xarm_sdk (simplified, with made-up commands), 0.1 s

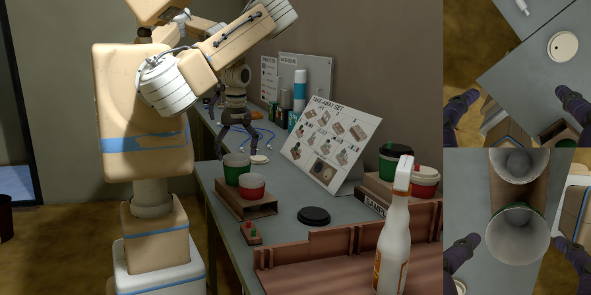R 267 -16 138, 1 1 -100, -100 -2 -1, 90, tips 0 -53 146, 0 53 147. L 340 290 180, -1 0 -100, 75 -66 0, 94, tips 0 56 146, 0 -55 147. Base. Camera -100 -984 487, 30 90 -30, 95 -32 -2
right.set_servo_cartesian([267.4, -15.6, 137.6, -179.5, 0.6, -89.0])
right.set_gripper_position(608)
right.move_thumb(0.0, -53.5, 146.1)
right.move_index(0.0, 53.4, 146.6)
left.set_servo_cartesian([340.1, 289.6, 179.5, -180.0, 0.4, 48.6])
left.set_gripper_position(636)
left.move_thumb(0.0, 55.7, 146.0)
left.move_index(0.0, -55.2, 146.6)
base.move(0.0, 0.0, 0.0)

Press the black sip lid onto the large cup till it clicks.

right.set_servo_cartesian([283.2, -39.7, 159.6, -179.6, 0.5, -89.0])
right.set_gripper_position(597)
right.move_thumb(0.0, -52.3, 146.1)
right.move_index(0.0, 53.2, 146.5)
left.set_servo_cartesian([340.0, 289.6, 179.6, -179.9, 0.3, 48.6])
left.move_thumb(0.0, 55.4, 146.0)
left.move_index(0.0, -55.1, 146.6)
